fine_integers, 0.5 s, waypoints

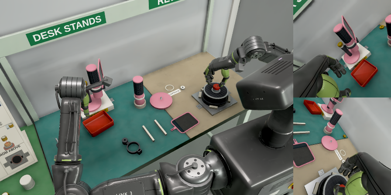R 405 -102 942, 0 0 -100, 78 63 0, 30, tips 15 24 124, 21 70 126, 4 70 125, -13 70 122, -28 71 110. L 434 435 996, 0 0 -100, -100 0 0, 35, tips 15 -22 124, 23 -72 125, 6 -72 125, -10 -40 66, -22 -39 60. Base. Camera -218 433 1647, 67 -24 -71, -38 -92 -4
40467,-10212,94230,-13537,-28317,-13,3037,1512,2436,12410,2098,6963,12559,394,6982,12523,-1255,6978,12179,-2779,7137,10954,43435,43504,99583,22202,-22224,57,3476,1502,-2196,12399,2329,-7174,12495,583,-7172,12489,-1011,-4035,6630,-2164,-3904,6009,0,0,0

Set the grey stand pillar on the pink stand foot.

40506,-10158,94211,-13540,-28299,23,3074,1470,2375,12439,2094,6973,12523,397,6994,12525,-1252,6940,12177,-2745,7128,10940,41450,57221,95017,22220,-22216,40,3532,1513,-2157,12405,2327,-7197,12498,581,-7194,12495,-1013,-4039,6638,-2138,-3905,6019,1,2,-1
